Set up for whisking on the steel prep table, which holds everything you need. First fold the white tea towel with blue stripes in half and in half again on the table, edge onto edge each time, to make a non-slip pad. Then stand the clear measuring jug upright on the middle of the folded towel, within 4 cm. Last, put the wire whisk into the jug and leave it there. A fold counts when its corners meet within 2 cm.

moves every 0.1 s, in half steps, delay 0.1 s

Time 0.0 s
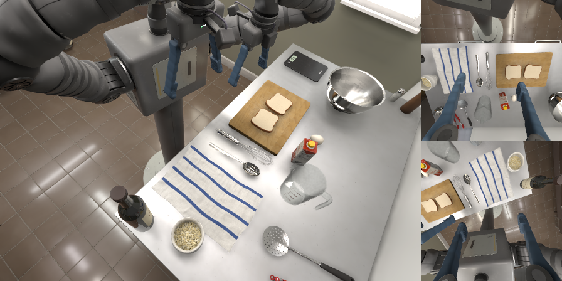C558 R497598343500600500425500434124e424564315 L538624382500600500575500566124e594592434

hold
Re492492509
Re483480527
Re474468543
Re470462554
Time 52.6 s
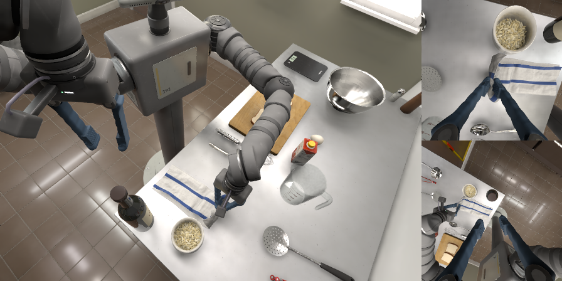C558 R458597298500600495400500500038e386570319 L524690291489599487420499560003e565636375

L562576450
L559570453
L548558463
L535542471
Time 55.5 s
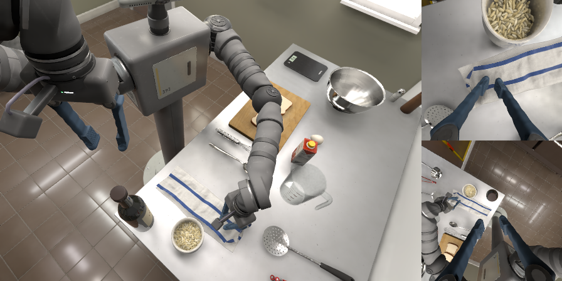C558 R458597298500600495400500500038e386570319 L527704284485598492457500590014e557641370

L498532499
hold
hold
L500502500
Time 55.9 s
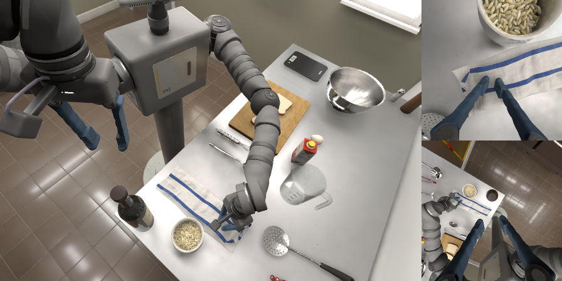C558 R458597298500600495400500500038e386570319 L527708284485598492457500590014e556643370

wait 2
L500502500500500500512
L501502498500500500524
L504502493
L506500490500500500536
L508500486
L506504485500500500525
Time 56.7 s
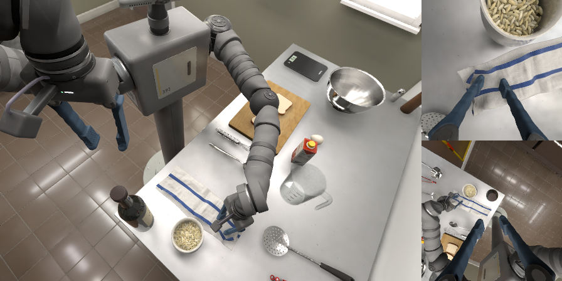C558 R458597298500600495400500500038e386570319 L528708283484598492457500590050e555643370

L507504483
L507504483500500500513
L508504482
L508504482
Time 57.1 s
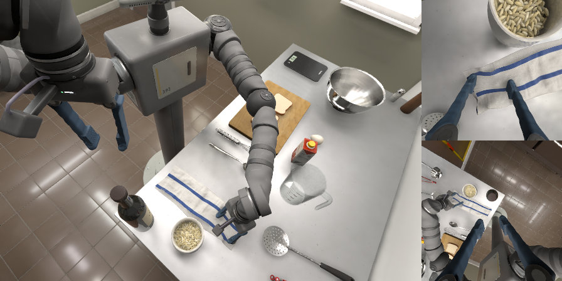C558 R458597298500600495400500500038e386570319 L529708280484599492457500590075e551642368

L508504482
L508504482
hold
hold
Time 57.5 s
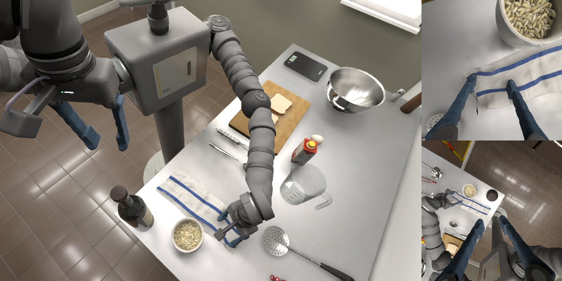C558 R458597298500600495400500500038e386570319 L530708278484598492457500590075e547641366

L502504497
hold
hold
hold
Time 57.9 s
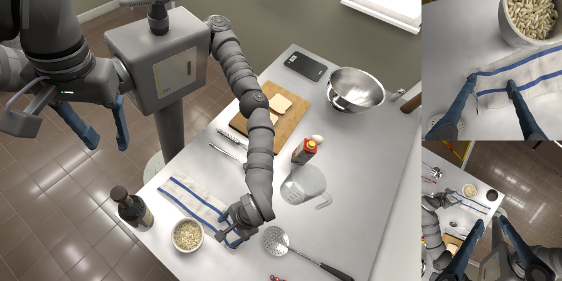C558 R458597298500600495400500500038e386570319 L530708277485599492457500590075e546641365

L500484500500500500497
L501466498500500500492
L506452497500492500500
L514452496500484500482
L520462493500472500500
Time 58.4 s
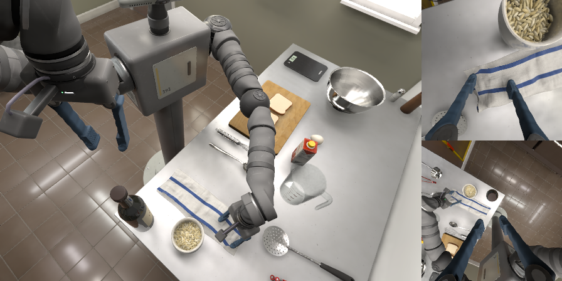C558 R458597298500600495400500500038e386570319 L531703277485599492455500589062e546638366

L526474490500464500490
L529480489500456500500
L532484488500454500492
L534486489500454500500
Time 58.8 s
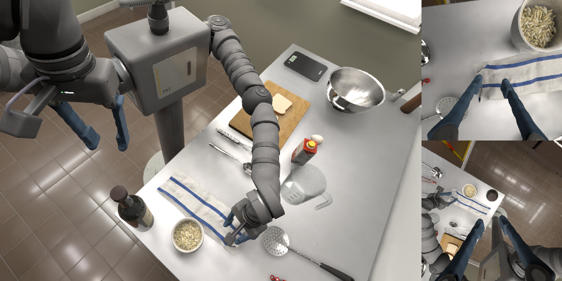C558 R458597298500600495400500500038e386570319 L535699275487599489439500579042e548636366

L532488488500458500497
L525490491500466500500
L518492492500474500500
hold
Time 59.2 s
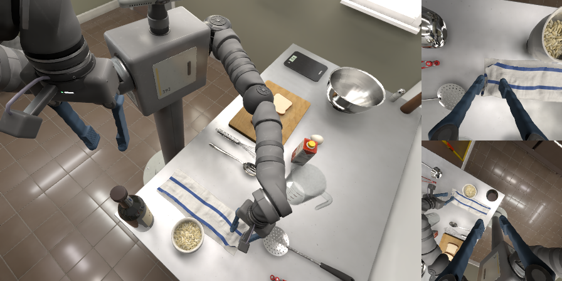C558 R458597298500600495400500500038e386570319 L539697274489599487423500564036e548635366

L505498498500492500500
hold
hold
hold
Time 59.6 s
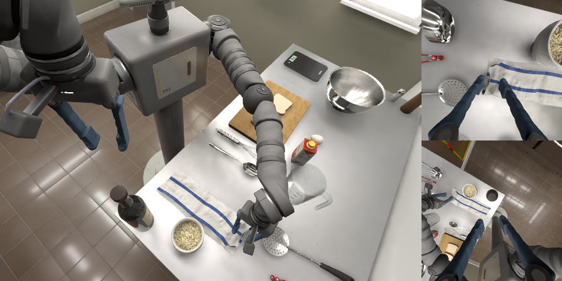C558 R458597298500600495400500500038e386570319 L540696274490599486420500560036e548635366

L490506497495504504495
L478514494489510508486
L462526490482518515500e549548523
L452534487478522520486
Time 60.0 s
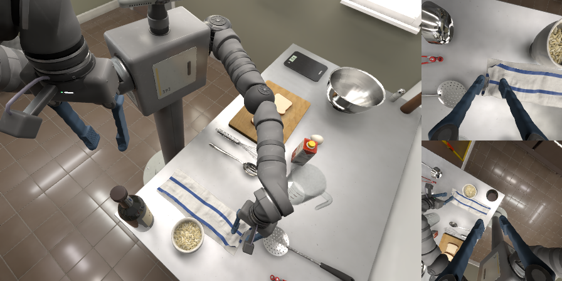C558 R458597298500600495400500500038e386570319 L538697273487598484422500562025e552637368

L455536477479520518500
L466534467483514514500
L479532460
L487530458
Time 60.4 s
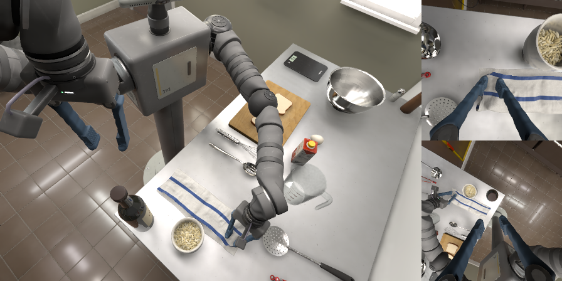C558 R458597298500600495400500500038e386570319 L532703269477594475428500570020e552644368

L493528468
L497526480
L500520491
hold
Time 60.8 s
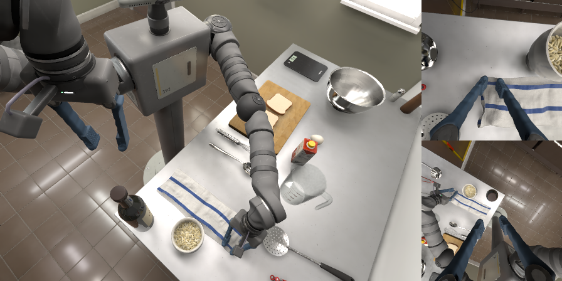C558 R458597298500600495400500500038e386570319 L531707265475593475429500570020e542644365

hold
L501506498500500500500
L500506500
hold
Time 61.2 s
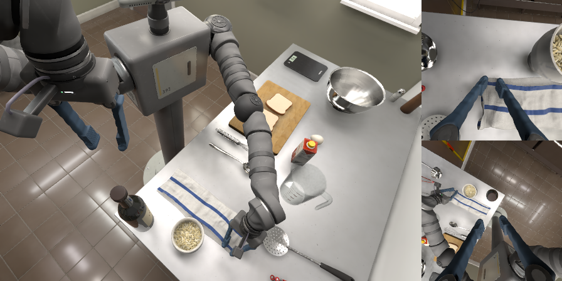C558 R458597298500600495400500500038e386570319 L531708264475593474429501570020e542644364

hold
L500490500
L502472501500500500503
L507458504503498499500
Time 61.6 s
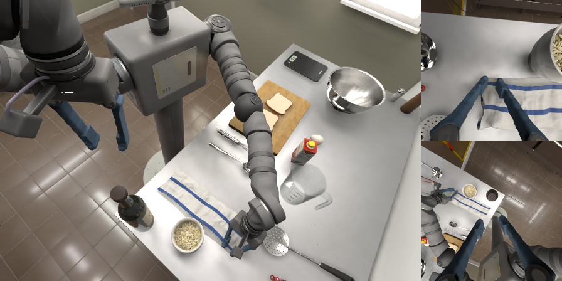C558 R458597298500600495400500500038e386570319 L531707264475593474429500570020e542643364

L516450512504494497512
L528456523508486493500
L542464531512480491504
L544476532512480491500
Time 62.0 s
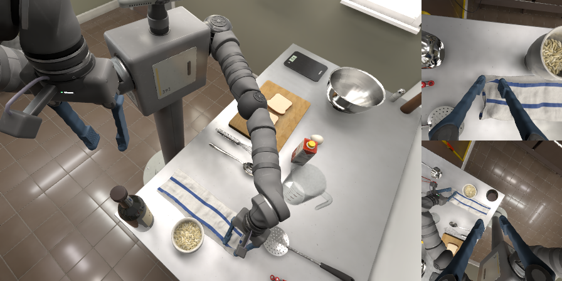C558 R458597298500600495400500500038e386570319 L534700266478595476426500567036e547640366

L537484528509482491500
L524490518
L513494510504494497500
hold
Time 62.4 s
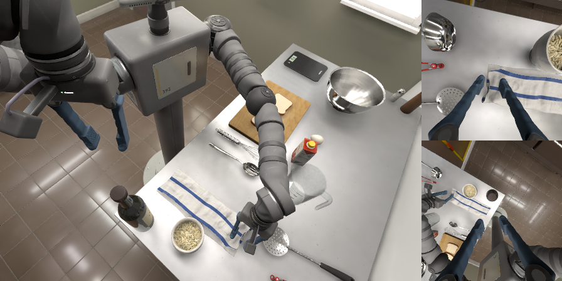C558 R458597298500600495400500500038e386570319 L539697270485596478420501560036e552638368

hold
hold
L507510508
L514522515500500500497
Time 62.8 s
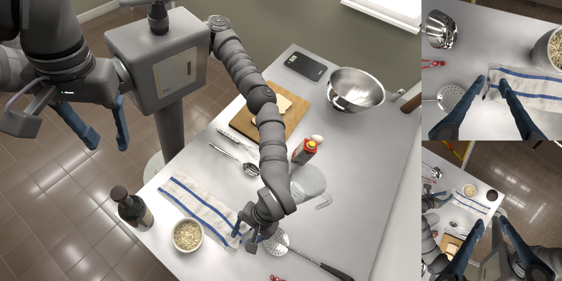C558 R458597298500600495400500500038e386570319 L539697270485597479420500560036e552638368

L520536521
L519542520
L514544515
L506542510
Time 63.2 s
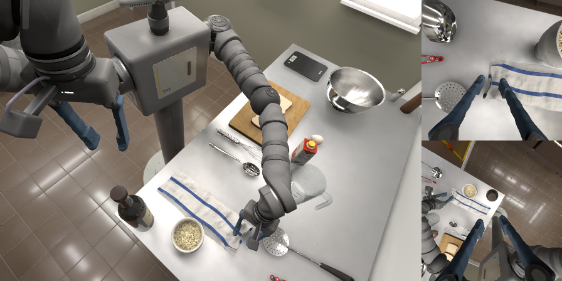C558 R458597298500600495400500500038e386570319 L542702273485597479420500560035e557642371

L496530511
L485516514
L478504515
L474498513
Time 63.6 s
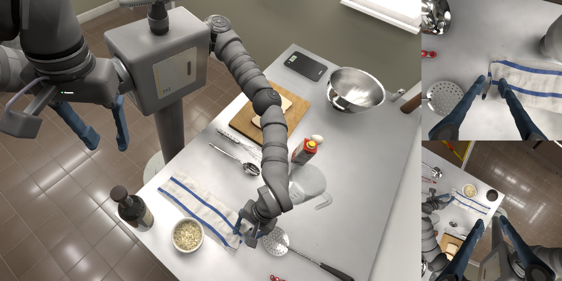C558 R458597298500600495400500500038e386570319 L541707275485597479420500560033e560645372

L471496507
L469496501
L471498495
L474500492
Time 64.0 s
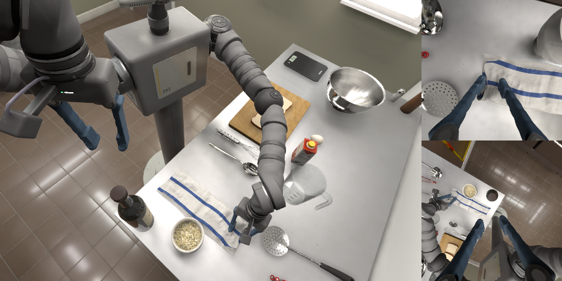C558 R458597298500600495400500500038e386570319 L537706276485597479420500560033e560645372

L482502495
hold
L497500498
L498500499
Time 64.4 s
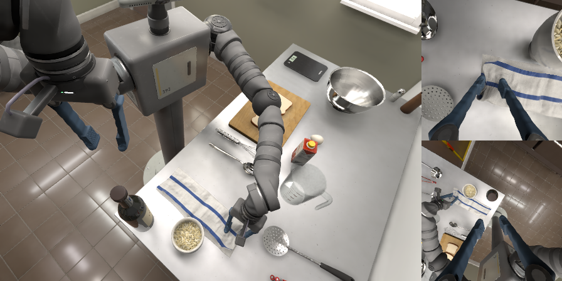C558 R458597298500600495400500500038e386570319 L534707275485597479420500560033e558645371

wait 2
L502502501500500500490
L504502500500500500490
L509504500500500500490
L513504498
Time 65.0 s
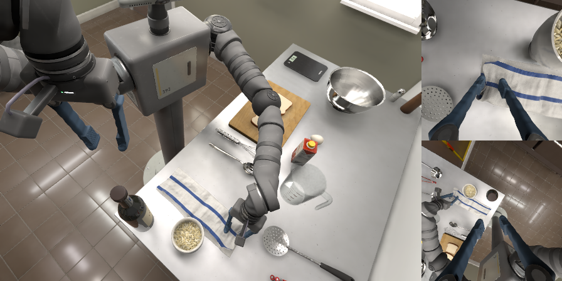C558 R458597298500600495400500500038e386570319 L535707275485597479420500560033e558645372

L515502494500500500490
L516502493500500500490
L511500492500500500490
L507500495500500500493
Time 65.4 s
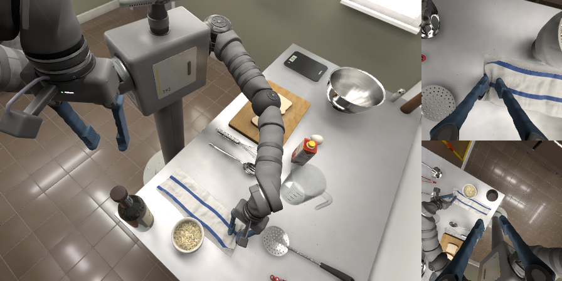C558 R458597298500600495400500500038e386570319 L537707275485597479420500560012e558645371

L504500497500500500494
L501500498
hold
hold
hold
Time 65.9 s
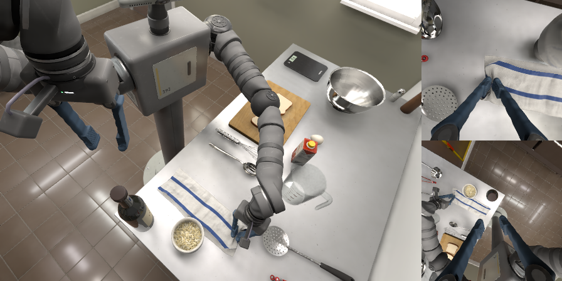C558 R458597298500600495400500500038e386570319 L537707274485597479420500560003e557644371

L500500500500500500495
hold
hold
R493510487505504496500 L493486512e516504509
R485522473511510492500 L485470523
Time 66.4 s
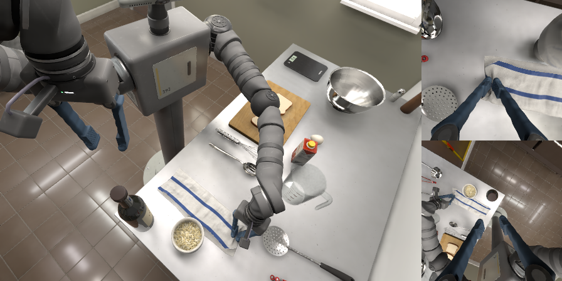C558 R458597298500600495400500500038e386570319 L537707274485597479420500560002e557644371

R475540451519516486500e469564453 L475450536497500501500
R466554435526522482500e461584443 L467436546496502503500
R459566426531526478500 L463428550
R455572422532530476500 L459426553498502503500
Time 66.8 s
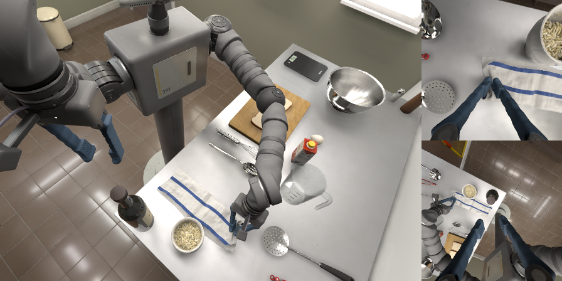C558 R455603291507600505401507509038e380582312 L534699280484596477420501560002e566643376

R450580426533530477500 L457424552500502504500
R446586428534530480500e452612464 L455422551500502504500
R442596435536530481500 L454422550
R438602442537530484500 L452422549499502502500
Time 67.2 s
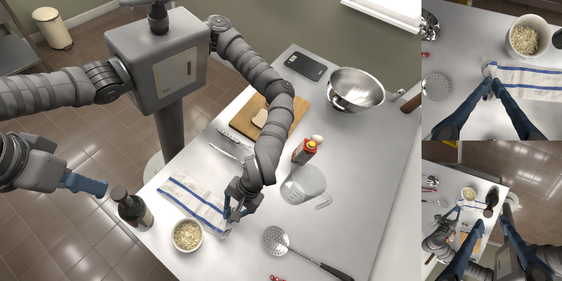C558 R447615279522595521405516527038e373599305 L527687288483596476421501561002e571638379

R437608453538530485500 L452424549499504502500
R437612465538530485500 L453424547
R436618475540528486500 L454424545498502503500
R433622485539528488500 L453424543498502503500
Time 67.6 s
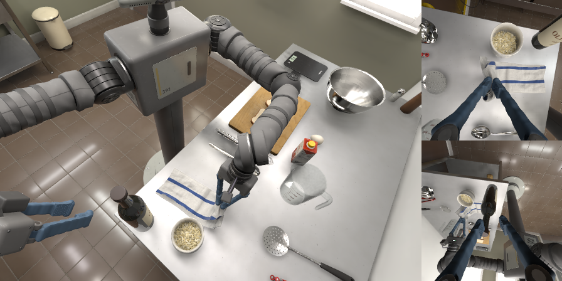C558 R437632272535587536412516545038e365616305 L519675295482595475421501562002e573632381

R434624499539526488500 L460436539
R434626511539524488500 L468448532
R437626527541522489500 L479468520e498490499
R438624541541520489500e448590556
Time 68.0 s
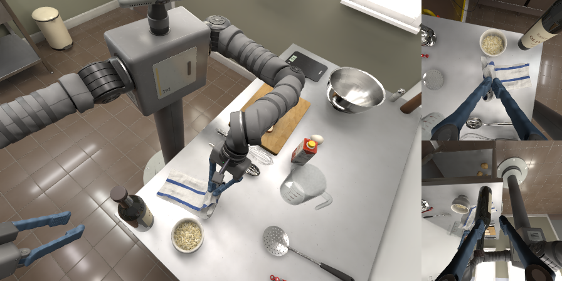C558 R427652272546575548421511560038e356633310 L513665301480595474422500562002e574627382

R444618555539516488500e448576565
R447610566537514487500e449562570
R455590564530510487500
R467568555524508490500
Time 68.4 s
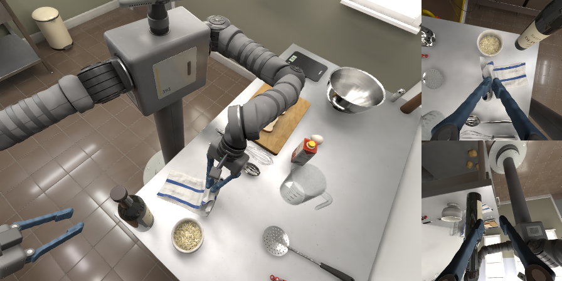C558 R418671280556559558427502568038e349644320 L512664302480595475422500562002e574628382

R480542535515504494500
hold
hold
hold
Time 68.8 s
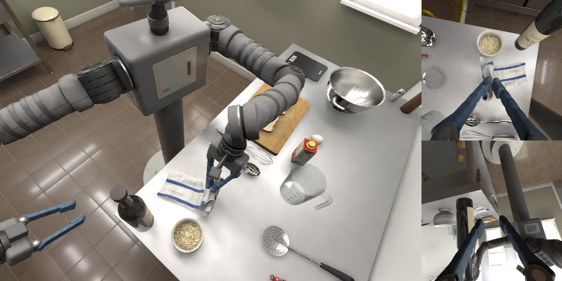C558 R415677286560552561429499570038e346647324 L512664302480595475422500562002e574628382

hold
hold
hold
hold
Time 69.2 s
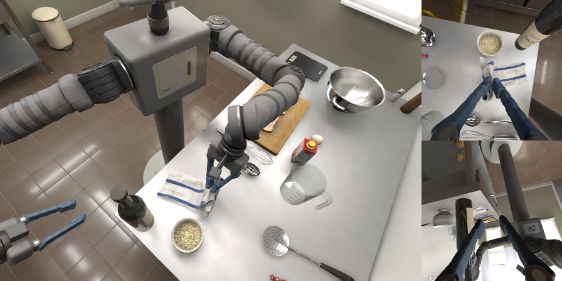C558 R415678286559552561429499570038e346647324 L512664302480595475422500562002e574627382

hold
hold
hold
hold
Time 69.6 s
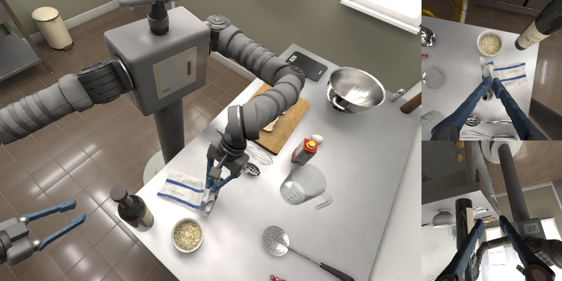C558 R415678286559552561429499570038e346647324 L512664302480595475422500562002e574627382

hold
hold
hold
hold
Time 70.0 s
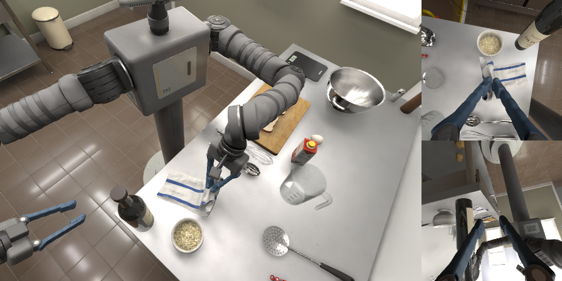C558 R415677286559553561429499570038e346647324 L512664302480595475422500562002e574627382

hold
hold
hold
hold
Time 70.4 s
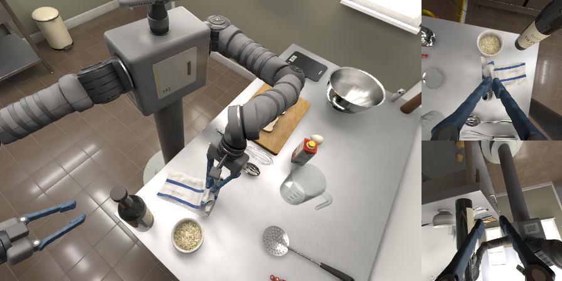C558 R415677286559553561429499570038e346647324 L512664302480595475422500562002e574627382

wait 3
R497510517505500496500 L487512507500496500500
R491524536508500493500e484508528 L474528513500492500500
R485542563515500490500 L459546520500488500500
R483554584519502487500 L449560526500484500500
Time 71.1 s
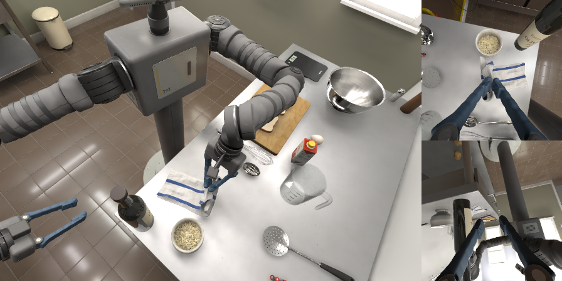C558 R414680290561549563429498570038e344648327 L509667303481595474420500560002e573630381

R484560599520500484500 L440566528500482500500
R487560609519500483500e470546586 L437570531500482500500
R487562612513500485500e472550594 L436572533500482500500
R489566613508502486500e474548600 L436572533499480502500
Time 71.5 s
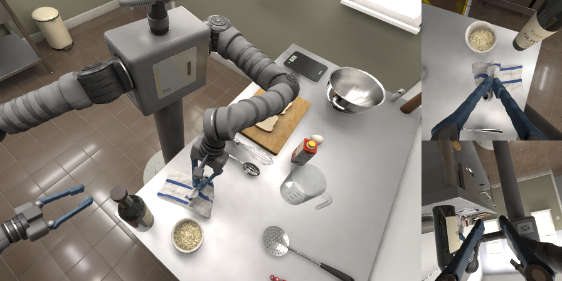C558 R411690306565537567429497570038e339655340 L500678308484595472414500552002e571637379

R485574604501504494500e476540604 L437572534499480502500
R482578593497506498500e482532602 L438570532500480500500
R479572573492508502500e485524588 L446562527500484500500
R480560553493508505500e490516570 L456550521500486500500
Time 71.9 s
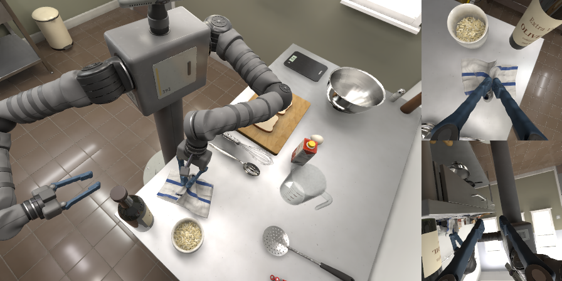C558 R409702322568535565431500572038e336661356 L490689313487595470409500542002e567644377

R487540532 L472532514
hold
R497510505
hold
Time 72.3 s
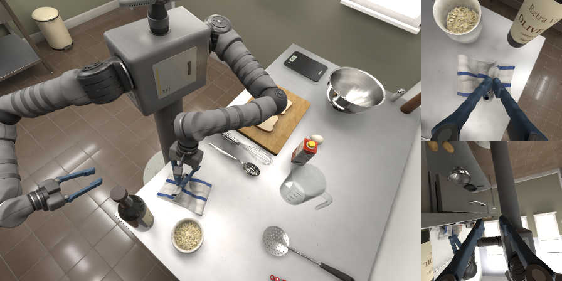C558 R407707325568538562433500574038e335662361 L487693315488595470408500539002e566647376

hold
hold
hold
L485508506
L469516510
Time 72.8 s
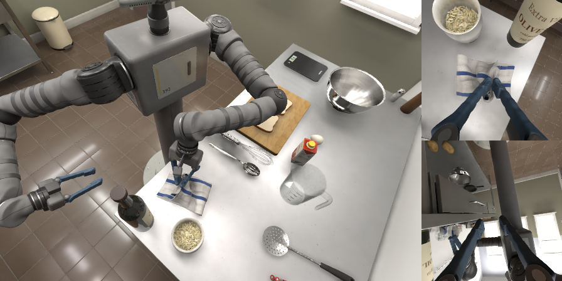C558 R407707325568538562433500574038e335662361 L486693315487595470408500539002e565647376

L454526516
L451532518
L456538517
L463542513e481508489
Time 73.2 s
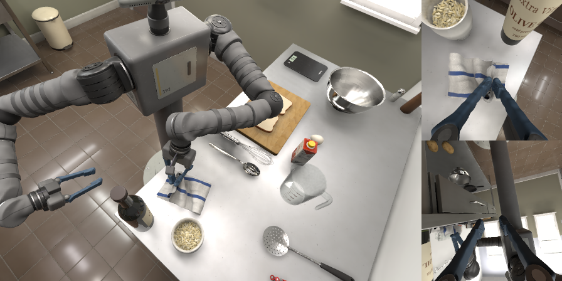C558 R407707325568538563433500574038e335662361 L479698317488595470408500539002e561650374

L472544509e486508492
L480540507
L488528505
hold
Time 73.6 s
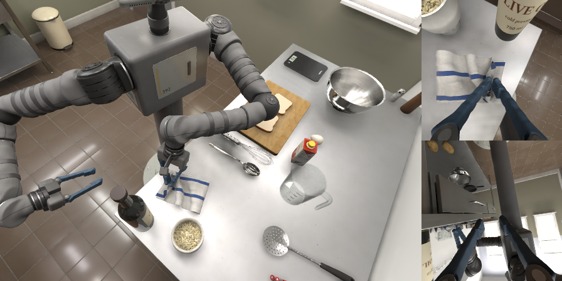C558 R407707325568538563433500574038e335662361 L476704319488595470408500539002e559651373

hold
L500502500
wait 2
L500500500500500500516
hold
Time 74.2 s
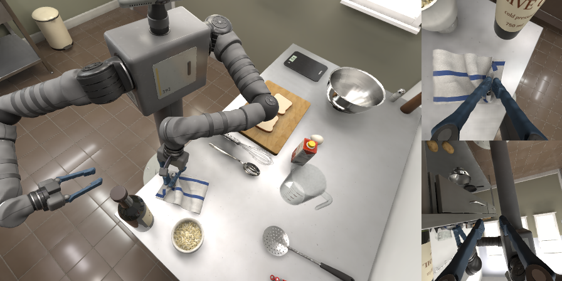C558 R407707325568538562433500574038e335662361 L475705319487595470408500539002e559652373

hold
hold
hold
hold
L500498500500500500514
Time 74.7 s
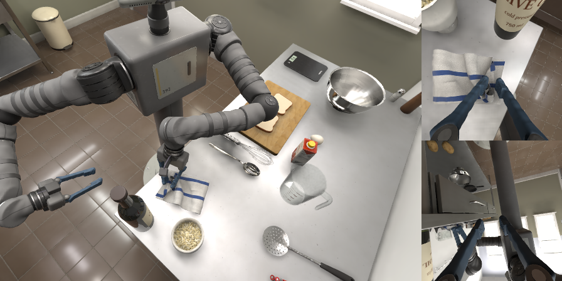C558 R407707325568538562433500574038e335662361 L475705319487595470408500539018e559652373

L503498499
L503492499
L500484500
L498474499
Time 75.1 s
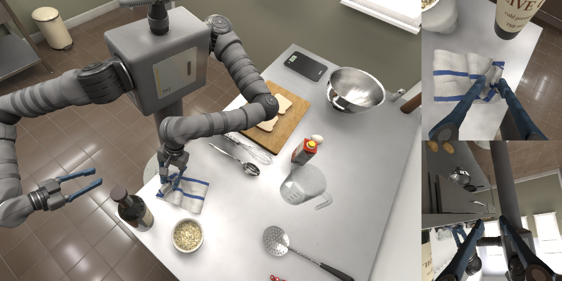C558 R407707325568538562433500574038e335662361 L476704319487595470408500539032e559651373

L497468498
L497464498500500500503
L495462497
L497468498
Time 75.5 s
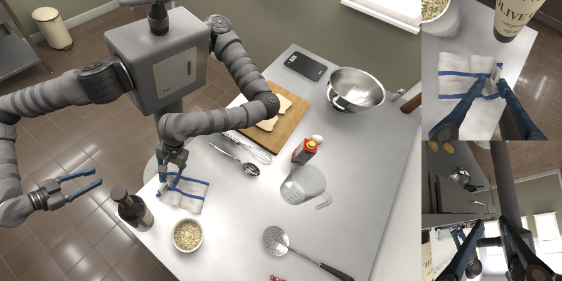C558 R407707325568538562433500574038e335662361 L475699318487594470408500539032e559647372

L497480498
hold
L500496500
L500498500
